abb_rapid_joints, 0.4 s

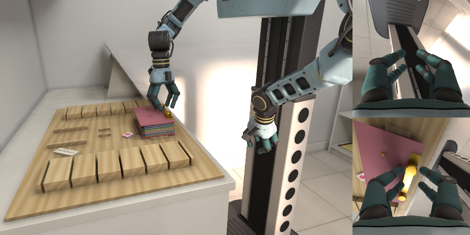R joints 22 46 -61 119 -137 84 56, 320 -144 878, 0 7 -100, -99 -11 0, 31, tips 19 -23 131, 19 24 131, -19 23 131, -19 -23 131. L joints 32 45 -114 110 -140 38 3, 74 86 760, -31 -35 -88, 22 -93 29, 19, tips 19 18 131, 19 -18 131, -19 -18 131, -19 18 131. Torso joints 831. Base. Camera 666 633 1140, -43 -84 -34, -89 46 -2
T_ROB_R: MoveAbsJ [21.8,46.4,-60.9,119.3,-137.3,84.2,55.6], vmax, fine, tool0;
T_ROB_R: g_MoveTo 31.0;
T_ROB_R: Set_thumb [18.7,-23.4,131.2];
T_ROB_R: Set_index [18.6,23.8,130.8];
T_ROB_R: Set_middle [-18.6,23.4,131.1];
T_ROB_R: Set_ring [-18.6,-23.5,131.2];
T_ROB_L: MoveAbsJ [31.7,44.6,-114.0,110.1,-140.1,38.0,2.9], vmax, fine, tool0;
T_ROB_L: g_MoveTo 19.5;
T_ROB_L: Set_thumb [18.6,17.6,130.7];
T_ROB_L: Set_index [18.6,-18.1,130.8];
T_ROB_L: Set_middle [-18.6,-18.1,130.9];
T_ROB_L: Set_ring [-18.6,18.1,131.1];
Set_torso [831.2];
Set_base [0.0,0.0,0.0];

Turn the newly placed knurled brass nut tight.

T_ROB_R: MoveAbsJ [21.9,46.4,-61.2,119.5,-137.5,84.3,54.8], vmax, fine, tool0;
T_ROB_R: g_MoveTo 25.8;
T_ROB_R: Set_thumb [18.7,-18.4,131.2];
T_ROB_R: Set_index [18.6,19.9,130.8];
T_ROB_R: Set_middle [-18.6,18.4,131.1];
T_ROB_R: Set_ring [-18.6,-18.5,131.2];
T_ROB_L: g_MoveTo 19.9;
T_ROB_L: Set_thumb [18.6,17.8,130.5];
T_ROB_L: Set_index [18.6,-18.4,130.4];
T_ROB_L: Set_middle [-18.6,-18.4,130.4];
T_ROB_L: Set_ring [-18.6,18.1,130.4];
